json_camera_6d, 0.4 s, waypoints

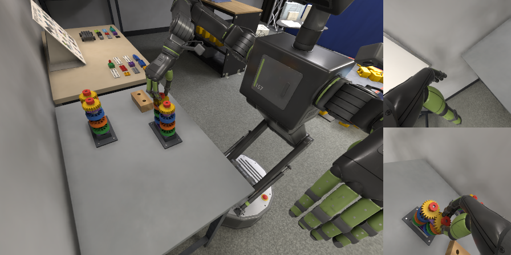R -108 -118 646, -7 71 70, -71 47 -53, 19, tips 14 28 124, 24 60 125, 6 64 126, -10 40 66, -22 39 60. L 202 103 278, -7 70 71, 84 -34 41, 96, tips 15 12 123, 21 -106 124, 4 -106 125, -13 -107 122, -28 -104 102. Base. Camera 565, 7 -70 -71
{"right": {"position": [-0.108, -0.118, 0.646], "rotation": [0.706, 0.534, -0.466, -0.705, 0.466, -0.535], "gripper": 0.019, "thumb": [0.014, 0.028, 0.124], "index": [0.024, 0.060, 0.125], "middle": [0.006, 0.064, 0.126], "ring": [-0.010, 0.040, 0.066], "little": [-0.022, 0.039, 0.060]}, "left": {"position": [0.202, 0.103, 0.278], "rotation": [-0.531, -0.632, 0.565, 0.845, -0.340, 0.413], "gripper": 0.096, "thumb": [0.015, 0.012, 0.123], "index": [0.021, -0.106, 0.124], "middle": [0.004, -0.106, 0.125], "ring": [-0.013, -0.107, 0.122], "little": [-0.028, -0.104, 0.102]}, "base": [0.000, 0.000, 0.000]}

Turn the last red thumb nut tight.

{"right": {"position": [-0.112, -0.117, 0.644], "rotation": [-0.042, 0.706, -0.707, -0.997, -0.078, -0.018], "gripper": 0.000, "thumb": [0.017, 0.044, 0.121], "index": [0.023, 0.057, 0.124], "middle": [0.006, 0.056, 0.122], "ring": [-0.010, 0.040, 0.062], "little": [-0.020, 0.039, 0.055]}, "left": {"position": [0.203, 0.104, 0.278], "rotation": [-0.532, -0.630, 0.566, 0.844, -0.340, 0.415], "gripper": 0.096, "thumb": [0.015, 0.012, 0.123], "index": [0.021, -0.106, 0.124], "middle": [0.004, -0.106, 0.125], "ring": [-0.013, -0.107, 0.122], "little": [-0.028, -0.104, 0.102]}, "base": [0.000, 0.000, -0.001]}
